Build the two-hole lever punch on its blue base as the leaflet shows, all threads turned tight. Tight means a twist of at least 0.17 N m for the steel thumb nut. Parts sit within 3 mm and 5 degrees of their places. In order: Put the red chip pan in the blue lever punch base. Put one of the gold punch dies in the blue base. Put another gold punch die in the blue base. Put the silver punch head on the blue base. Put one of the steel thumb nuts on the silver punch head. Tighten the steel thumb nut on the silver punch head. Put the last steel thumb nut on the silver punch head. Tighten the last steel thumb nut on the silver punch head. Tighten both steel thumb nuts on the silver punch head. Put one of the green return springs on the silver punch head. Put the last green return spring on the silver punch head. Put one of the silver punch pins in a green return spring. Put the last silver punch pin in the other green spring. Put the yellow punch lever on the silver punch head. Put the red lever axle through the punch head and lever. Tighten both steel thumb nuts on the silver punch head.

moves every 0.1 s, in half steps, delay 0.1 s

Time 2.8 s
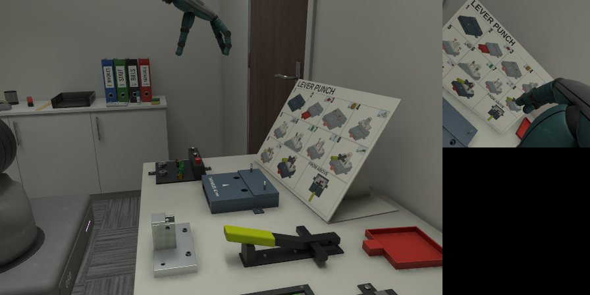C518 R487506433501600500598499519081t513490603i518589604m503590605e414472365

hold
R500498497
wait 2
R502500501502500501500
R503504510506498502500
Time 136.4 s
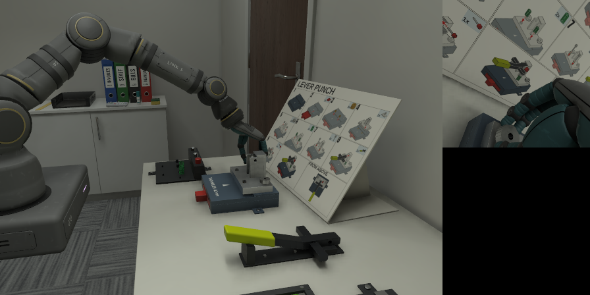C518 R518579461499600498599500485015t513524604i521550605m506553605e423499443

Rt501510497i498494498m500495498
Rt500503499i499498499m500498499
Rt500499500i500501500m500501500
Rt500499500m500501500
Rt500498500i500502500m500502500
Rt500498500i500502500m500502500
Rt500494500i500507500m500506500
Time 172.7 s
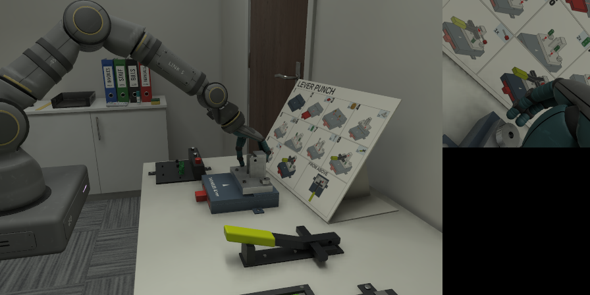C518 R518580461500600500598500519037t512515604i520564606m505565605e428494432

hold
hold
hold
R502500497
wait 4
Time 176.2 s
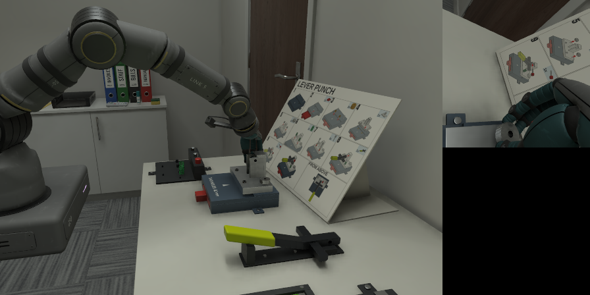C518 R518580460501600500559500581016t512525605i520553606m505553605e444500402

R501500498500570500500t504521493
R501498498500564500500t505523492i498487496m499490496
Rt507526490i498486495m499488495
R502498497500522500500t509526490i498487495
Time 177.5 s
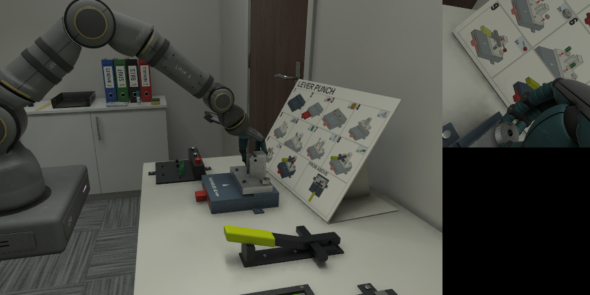C518 R518581460500600500591500542013t508527604i522552606m505552604e435493419

hold
hold
R500498503t515525489i496484494m500492497
hold
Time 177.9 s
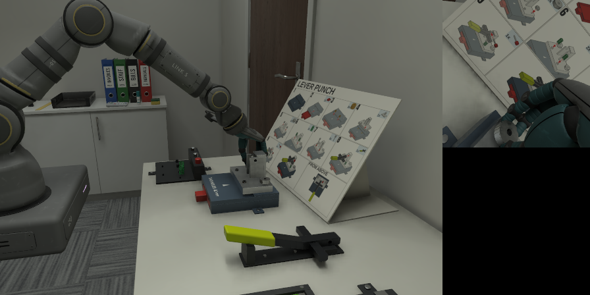C518 R518581460500600500594499534012t508527604i521553605m505551604e432492424

R499498502500514500500
R499500502499536502500t516526489i496483493
R500498503500546500500
hold
Rt517525489i494482493m500492496
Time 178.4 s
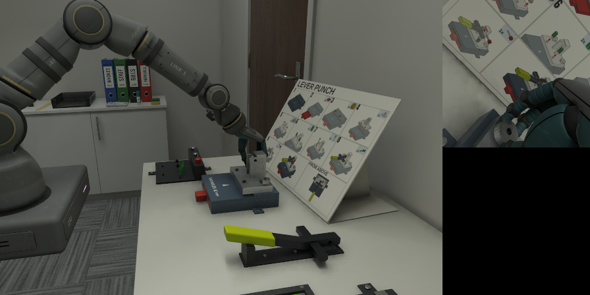C518 R518581460500600500597500522012t508527604i523552605m505551604e429493429

hold
R500498503500504500500
hold
hold
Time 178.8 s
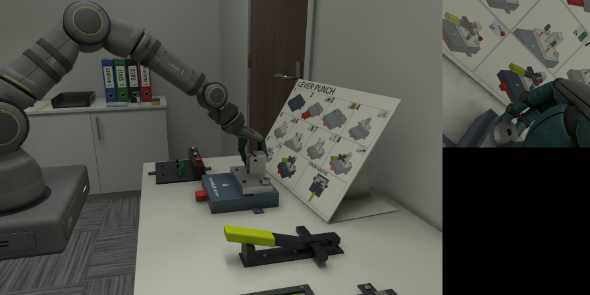C518 R518581460500600500599500515012t507527604i523552606m505551604e428494433

R502500501500526500500
R502498501500544500500
R502498501500544500500
R503498500498530499500
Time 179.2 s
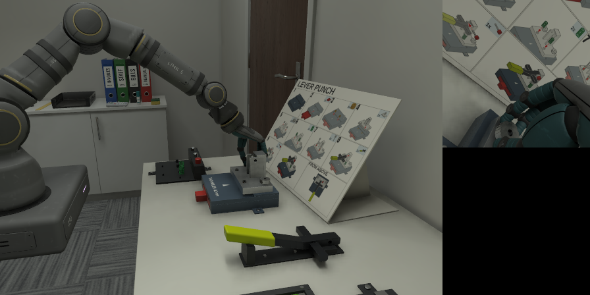C518 R517581460500600500600500506014t516526605i523551605m505553605e426495436

R499498494t492518492i496490496m500488495
Rt490508497m500490496
hold
Ri498490496
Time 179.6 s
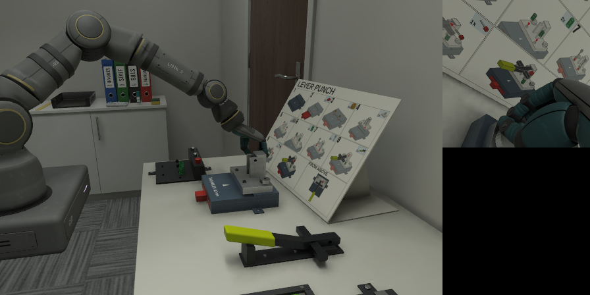C518 R519580461501600500600499493000t525543598i520548605m505550604e424498441

Rt493504499i499492497m500493497
Rt491491503i500501499m500501499
Rt489477506i501512501m500510501
Rt491471506i500514501m500513501
Rt489466506i501513501m500513501
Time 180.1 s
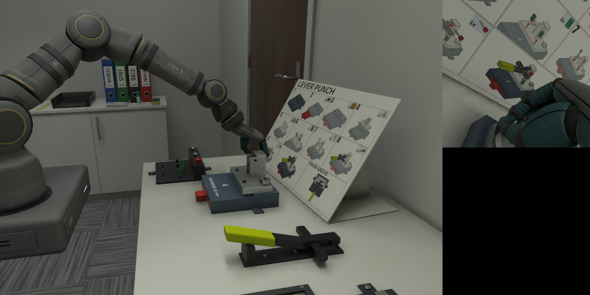C518 R519580461501600500600499492000t524542599i520554605m505555605e424498442

Rt487463505i500507500m500507500
Rt486463503m500502500
Rt490486500
Rt498503500
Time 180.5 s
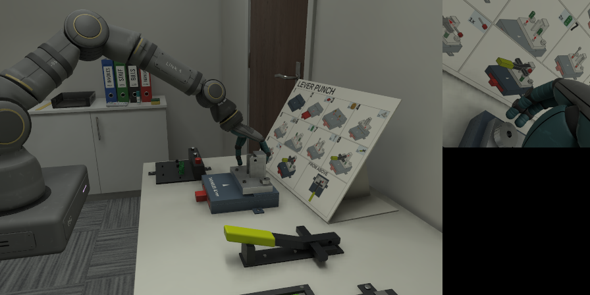C518 R518580460501600500600499492046t512505604i520563605m505564605e424498441

Rt501511501
Rt503510500
Rt502506500
hold
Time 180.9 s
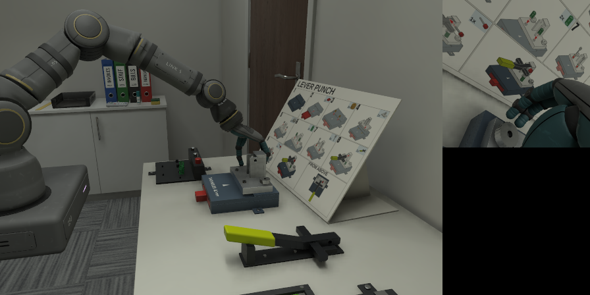C518 R518580460500600500600500492038t512513605i520564605m505564605e424498441

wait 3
R500502497502464501500
R500504497500428503500
R500502497502396501500
R500500497500382500500
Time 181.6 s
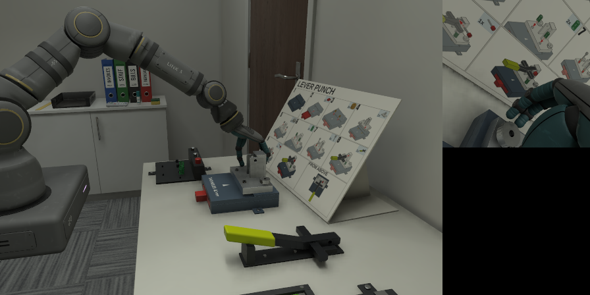C518 R517581461499600500600501506036t514515604i520564605m505564605e426496437

R501500498501378498500
R504498498502376497500t495498501
R508496496505376496500t493497501
R509494494507382497500t492496500
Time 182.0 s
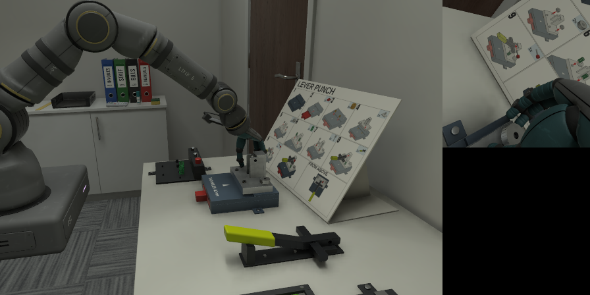C518 R517581461498600498577503563034t518517604i520564605m505564605e439495412

R506496495507414497500t494497500
R503496495t496498500
Rt501500500
Rt503501500
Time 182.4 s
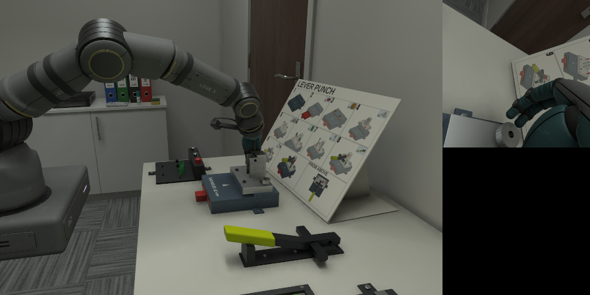C518 R518581460500600499536500593037t510514605i520564605m505564605e447506399

R501498498500498500500
hold
hold
hold
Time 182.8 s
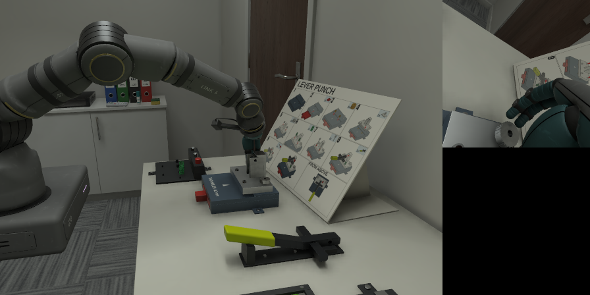C518 R518580460500600500533500594037t512514605i520564605m505564605e448506399

Rt500505500i500494500m500495500
hold
Rt500505500m500495500
Rt500505500i500494500m500495500
Rt500505500i500494500m500495500
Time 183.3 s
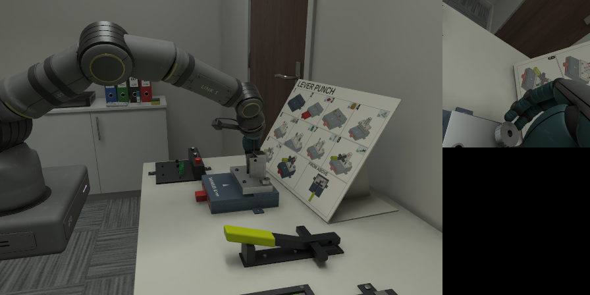C518 R518580460500600500533500594028t513519605i520558605m505559605e448506399

Rt500505500i500494500m500495500
Rt500505500i500494500m500495500
Rt500502500i500499500m500497500
Rt501509497i499495498m500496498
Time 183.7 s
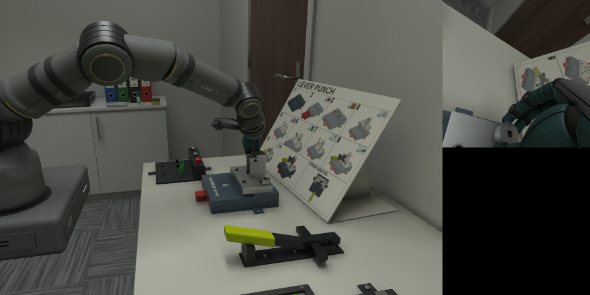C518 R518580460500600500533500594018t513523605i521553606m505554606e448506399

Rt502518494i498491496m499492496
Rt502521492i498488496m499490495
hold
R500498500500512500500t502520493m500490496
R500498500500534500500t501516495i498490497m500492497
R499500502500556500500
